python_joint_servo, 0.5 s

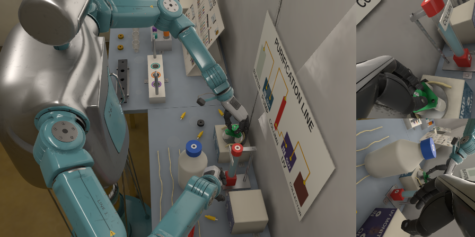R joints 64 65 -89 117 66 -29 -38, 430 -202 179, 47 -4 -88, 8 100 0, 36, tips 15 21 125, 21 72 126, 4 71 125. L joints 77 28 -105 85 51 -33 41, 526 65 133, 3 -3 -100, -79 62 -4, 13, tips 16 -31 124, 21 -58 126, 4 -60 125. Torso joints 474. Base. Camera 252 -710 1146, 6 64 -77, 100 -8 1
right.servo_j([1.125, 1.129, -1.555, 2.034, 1.157, -0.509, -0.672])
right.gripper.move(0.036)
right.move_thumb(0.015, 0.021, 0.125)
right.move_index(0.021, 0.072, 0.126)
right.move_middle(0.004, 0.071, 0.125)
left.servo_j([1.340, 0.486, -1.826, 1.481, 0.895, -0.582, 0.713])
left.gripper.move(0.013)
left.move_thumb(0.016, -0.031, 0.124)
left.move_index(0.021, -0.058, 0.126)
left.move_middle(0.004, -0.060, 0.125)
torso.move(0.474)
base.move(0.000, 0.000, 0.000)

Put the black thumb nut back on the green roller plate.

right.move_middle(0.004, 0.072, 0.125)
left.servo_j([1.327, 0.481, -1.825, 1.467, 0.885, -0.574, 0.713])
left.gripper.move(0.000)
left.move_thumb(0.016, -0.035, 0.123)
left.move_index(0.021, -0.054, 0.125)
left.move_middle(0.004, -0.058, 0.125)
